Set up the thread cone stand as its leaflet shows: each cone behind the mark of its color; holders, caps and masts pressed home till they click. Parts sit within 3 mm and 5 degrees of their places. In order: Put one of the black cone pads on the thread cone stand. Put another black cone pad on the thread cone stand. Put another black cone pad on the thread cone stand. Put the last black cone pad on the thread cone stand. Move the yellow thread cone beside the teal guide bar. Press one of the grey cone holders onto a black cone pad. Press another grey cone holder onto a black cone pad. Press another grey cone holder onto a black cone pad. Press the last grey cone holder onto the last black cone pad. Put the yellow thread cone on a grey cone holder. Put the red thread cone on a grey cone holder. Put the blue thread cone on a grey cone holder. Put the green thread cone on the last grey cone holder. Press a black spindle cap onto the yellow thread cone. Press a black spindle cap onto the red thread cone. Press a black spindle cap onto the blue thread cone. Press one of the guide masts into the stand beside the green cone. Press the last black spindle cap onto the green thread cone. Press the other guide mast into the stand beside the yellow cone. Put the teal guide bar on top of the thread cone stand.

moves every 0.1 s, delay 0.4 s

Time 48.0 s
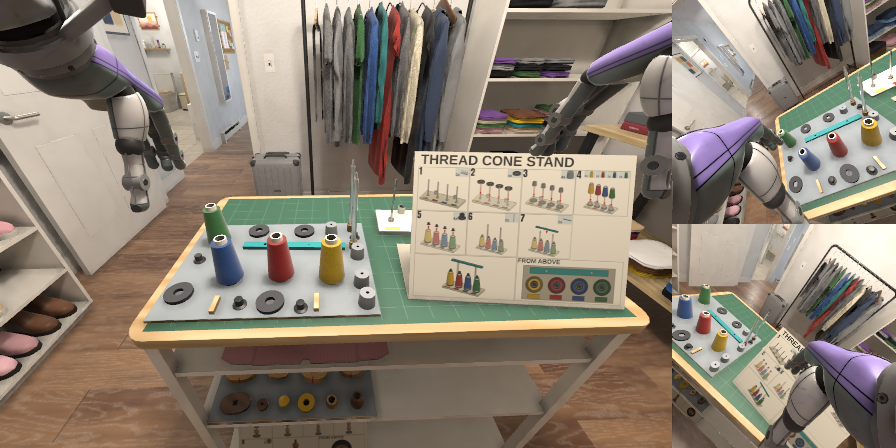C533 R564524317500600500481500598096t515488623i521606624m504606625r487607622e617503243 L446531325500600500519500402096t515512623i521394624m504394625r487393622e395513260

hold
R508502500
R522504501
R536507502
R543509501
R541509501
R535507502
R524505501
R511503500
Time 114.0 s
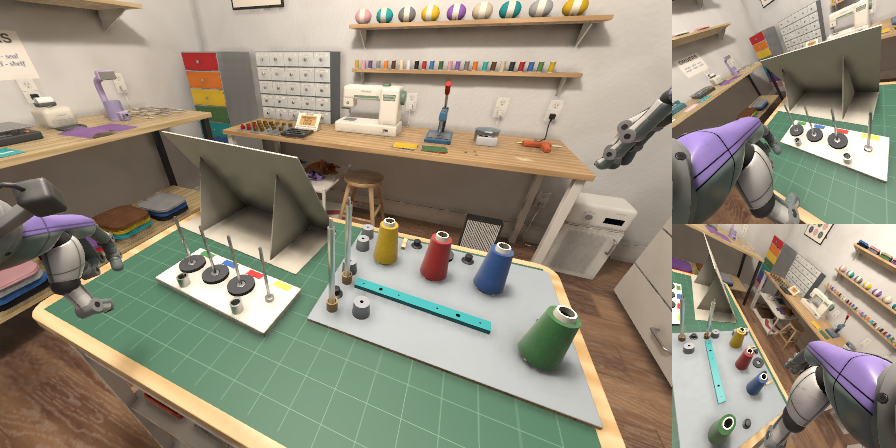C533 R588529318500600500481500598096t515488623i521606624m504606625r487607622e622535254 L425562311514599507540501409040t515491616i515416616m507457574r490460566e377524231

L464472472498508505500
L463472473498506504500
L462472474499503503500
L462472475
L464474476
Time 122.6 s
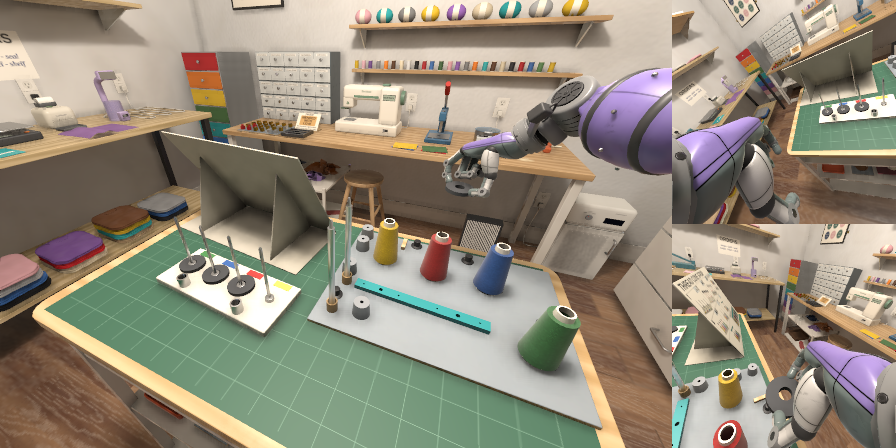C533 R564561380464592486461499592032t516515610i516579610m506545563r490543555e592520292 L382529278500600500519500402040t515491616i515416616m507457574r490460566e375530200

R515485491500502499500e509490488
R517483489500503499500e511489487
R519483487500504499500t502506499i500494499e514491483
R520483485500504499500e514489481
R520485483500504499500e515491480
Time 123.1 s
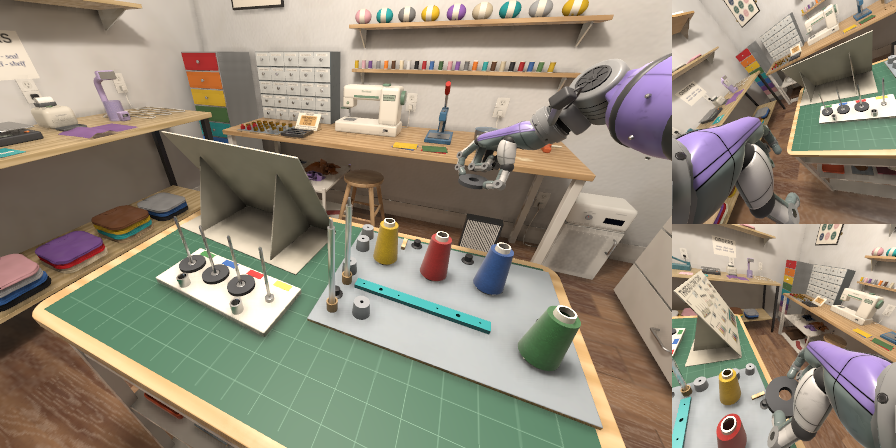C533 R569555377464592487464499593032t516515610i516579610m506545563r490543555e596516288 L382529278500600500519500402040t515491616i515416616m507457574r490460566e375530200

R520486482500505499500e516492478
R521488481500505499500e516494477
R520489481500505499500e515496477
R519491480500505499500e515498476
R519493479500506499500e515499475
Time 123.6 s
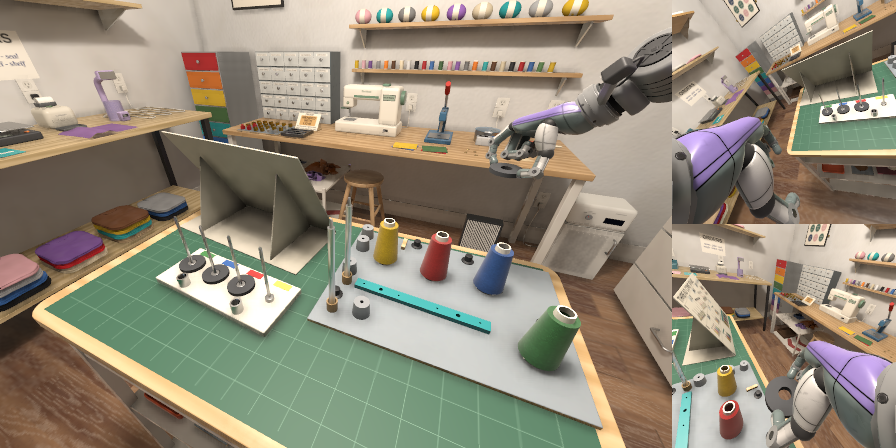C533 R580546368465593491472499596032t517515610i515579610m506545563r490543555e605510277 L382529278500600500519500402040t515491616i515416616m507457574r490460566e375530200

R518496478499506499500e514501475
R515498479499505499500e513505477
R512499480500504499500e513508478
R511501480500504499500e512509479
R509503481499504499500e511512481
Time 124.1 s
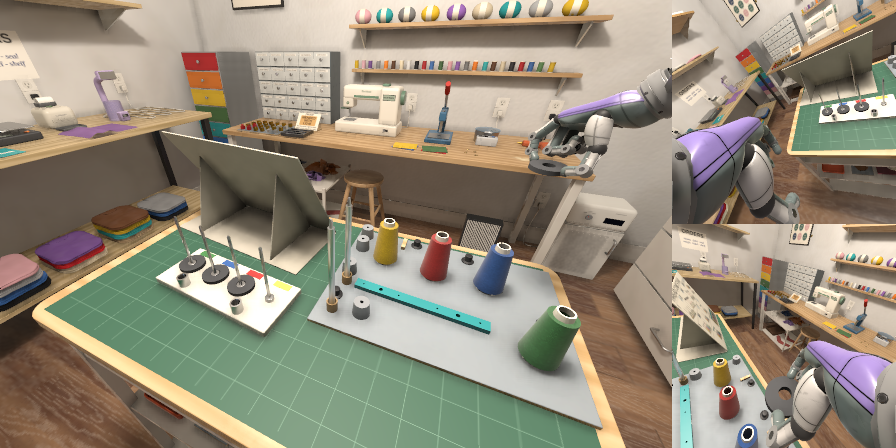C533 R589542358465594495481499598032t517515610i515579610m506545563r490543555e612509266 L382529278500600500519500402040t515491616i515416616m507457574r490460566e375530200

R506504483499503499500e509513483
R503505485500502499500e508514486
R501506486500502499500e507516489
R500505488499502499500e506517491
R500505491e504514495
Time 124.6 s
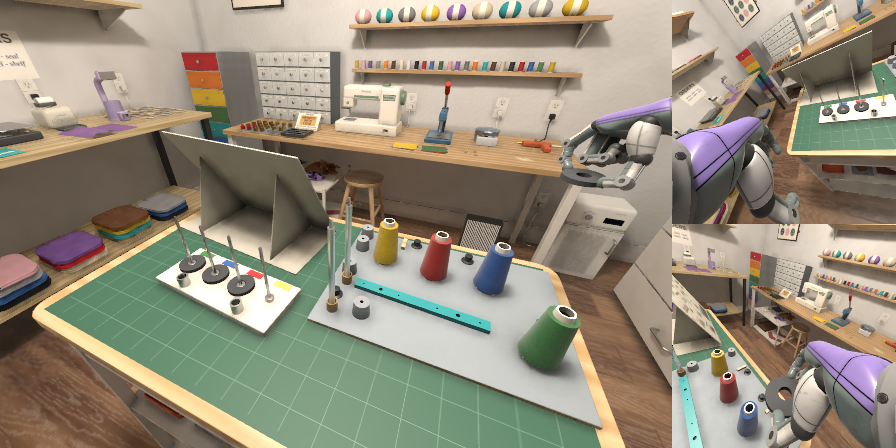C533 R596543347467594497489499599032t517515610i515579610m506545563r490543555e619515253 L382529278500600500519500402040t515491616i515416616m507457574r490460566e375530200

R499504493500501499500e503509494
R498505492t499507499e503506491
R496505490e502496489
R492508487499501499500e501486483
R488511486e501489484
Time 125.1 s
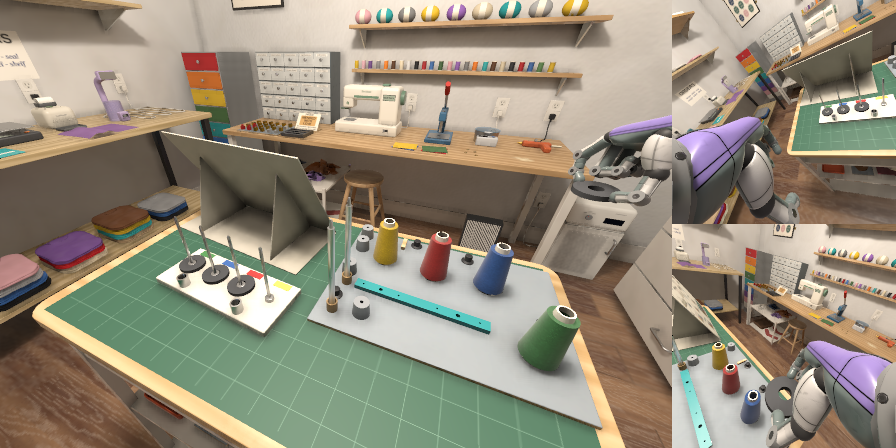C533 R596545342468595498493499600032t517515610i515579610m506545563r490543555e622523248 L382529278500600500519500402040t515491616i515416616m507457574r490460566e375530200

R484510487500500499500e502499487
R478511487500498499500e501497489
R474510489500497499500e498485491
R463509489500496498500e498489498
R456506489500495498500e501511509
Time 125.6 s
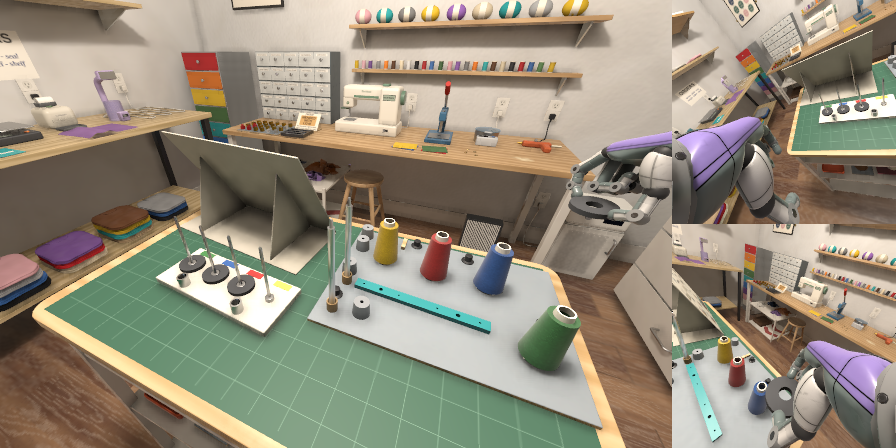C533 R592549336469595498494500600032t516515610i515579610m506545563r490543555e623520242 L382529278500600500519500402040t515491616i515416616m507457574r490460566e375530200

R459503490500494499500e503527515
R467500493500495500500e502529517
R470498494500495499500e500525519
R472497494500495499500e498519520
R475497494500496499500e497514518
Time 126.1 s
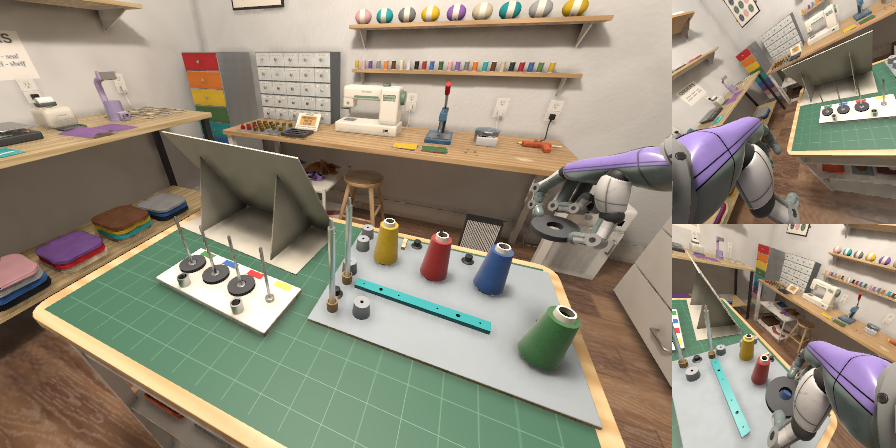C533 R572554329473596496486500599032t516515610i515579610m506545563r490543555e623522242 L382529278500600500519500402040t515491616i515416616m507457574r490460566e375530200

R477497494500496499500e496511517
R479496495500496500500e496509515
R481496495500496500500e496506514
R483497495500497499500e496503512 Le500500499
R484497495500497499500e496502512
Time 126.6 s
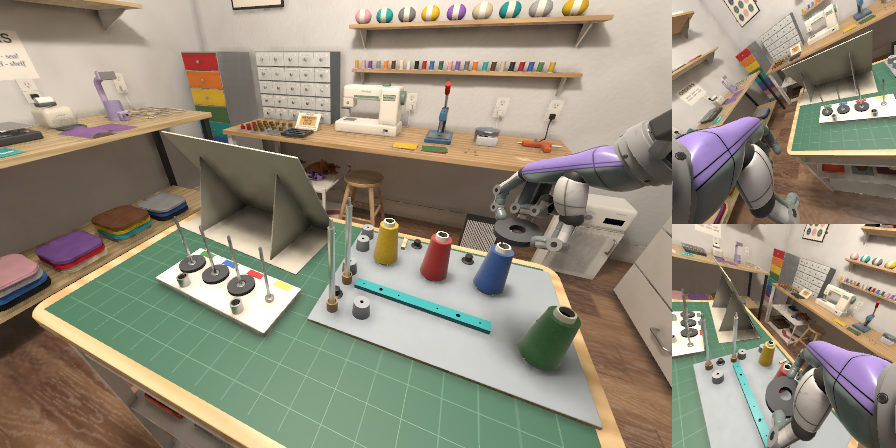C533 R558553326475597494478500598032t516515610i515579610m506545563r490543555e622531251 L382529278500600500519500402040t515491616i515416616m507457574r490460566e375530200

R487496496e498501510
R490498496500498500500
R493498497
R495499498500499500500
R497499499
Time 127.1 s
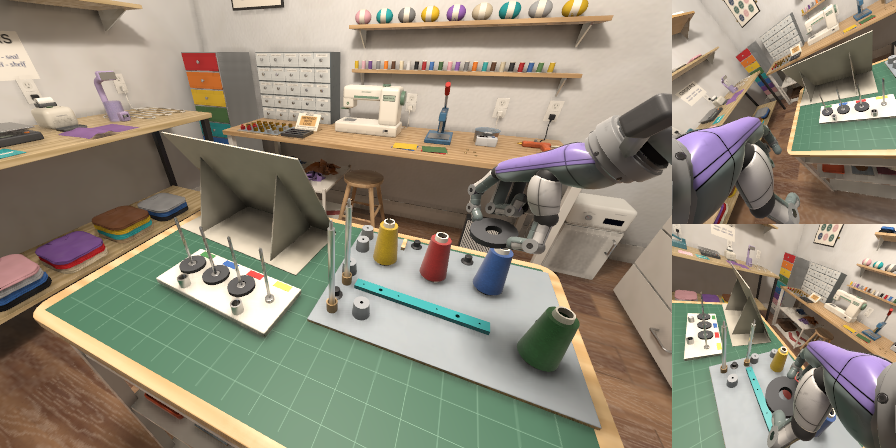C533 R550551324476597493473500596032t516515610i515579610m506545563r490543555e620534257 L382529278500600500519500402040t515491616i515416616m507457574r490460566e375530200

hold
hold
R491498502
R480497505
R468496508
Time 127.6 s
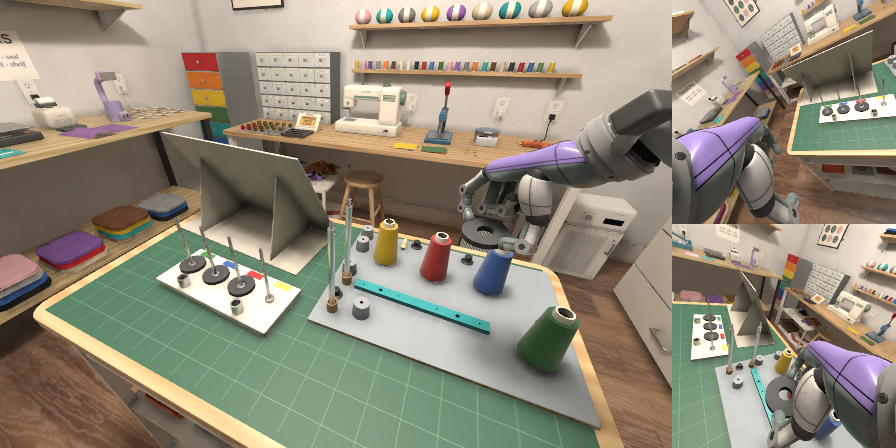C533 R547551323476597493471500596032t516515610i515579610m506545563r490543555e619534259 L382529278500600500519500402040t515491616i515416616m507457574r490460566e375530200

R460495511500501501500
R452493512499503502500
R448493513499504502500
R446492513500504502500e457500544
R445492513500504503500e456495538
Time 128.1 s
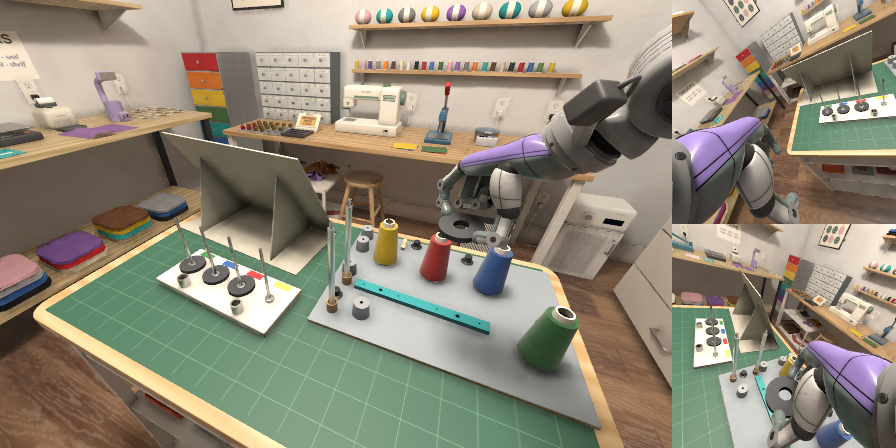C533 R537549325476597493471500596032t516515610i515579610m506545563r490543555e615537268 L382529278500600500519500402040t515491616i515416616m507457574r490460566e375530200

R446493513500505503500
R445494514500505503500t501506499
R446497514500505504500
R446501513500505504500
R448507512501505503500
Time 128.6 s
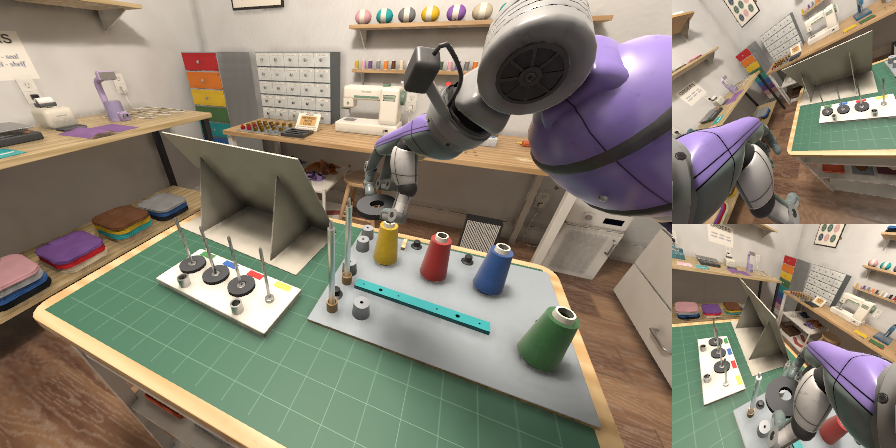C533 R509545332471596493478500598032t516515610i515579610m506545563r490543555e594538292 L382529278500600500519500402040t515491616i515416616m507457574r490460566e375530200

R450513512501505503500
R455522511501505504500e466508507
R464530510500504503500e474512504
R475537507500503503500e484518501
R485540504501503502500
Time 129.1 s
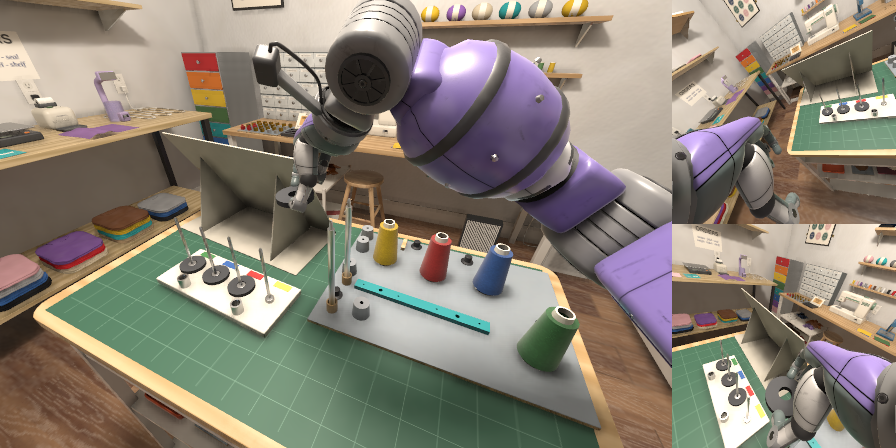C533 R480546339466594496487500599032t517515610i515579610m506545563r490543555e568537305 L382529278500600500519500402040t515491616i515416616m507457574r490460566e375530200

R493533502501502502500
R498525500
R500513500
hold
hold
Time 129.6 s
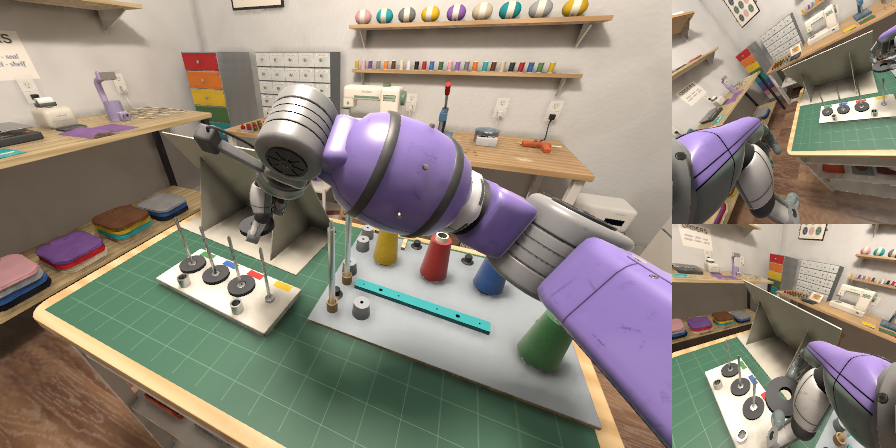C533 R465564343461592498494499600032t517515610i515579610m506545563r490543555e555546307 L382529278500600500519500402040t515491616i515416616m507457574r490460566e375530200

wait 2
R501506500
R501513501500501500500
R500517501
R500518500
R500524500
